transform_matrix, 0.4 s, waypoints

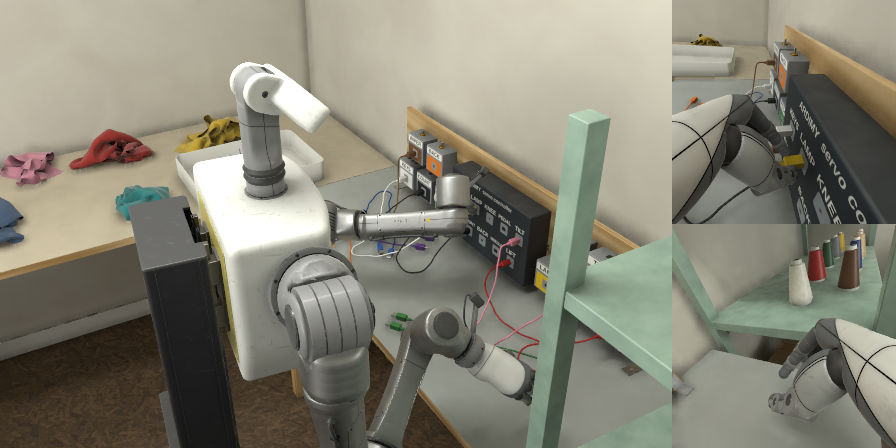R 502 -140 922, 68 18 -71, 26 -97 0, 12, tips 15 31 134, 17 71 135, 7 47 80, -11 43 71. L 668 441 955, 63 13 -77, 20 -98 -1, 5, tips 16 -36 134, 17 -64 136, 7 -49 68, -11 -47 60. Base. Camera -159 -1010 1916, 26 81 -52, 94 -33 -4
right matrix: 0.683 0.256 0.684 0.502 0.183 -0.967 0.179 -0.140 0.707 0.003 -0.708 0.922; gripper: 0.012; thumb: 0.015 0.031 0.134; index: 0.017 0.071 0.135; middle: 0.007 0.047 0.080; ring: -0.011 0.043 0.071
left matrix: 0.754 0.196 0.627 0.668 0.144 -0.981 0.134 0.441 0.641 -0.010 -0.767 0.955; gripper: 0.005; thumb: 0.016 -0.036 0.134; index: 0.017 -0.064 0.136; middle: 0.007 -0.049 0.068; ring: -0.011 -0.047 0.060
base: 0.000 0.000 0.000

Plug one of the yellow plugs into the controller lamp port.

right matrix: 0.683 0.257 0.684 0.502 0.183 -0.967 0.179 -0.140 0.707 0.003 -0.707 0.923; thumb: 0.015 0.030 0.134; index: 0.017 0.070 0.136; ring: -0.011 0.043 0.070
left matrix: 0.761 0.144 0.632 0.635 0.104 -0.990 0.099 0.439 0.640 -0.010 -0.768 0.976; gripper: 0.013; thumb: 0.015 -0.030 0.134; index: 0.016 -0.071 0.135; middle: 0.006 -0.047 0.076; ring: -0.011 -0.044 0.068
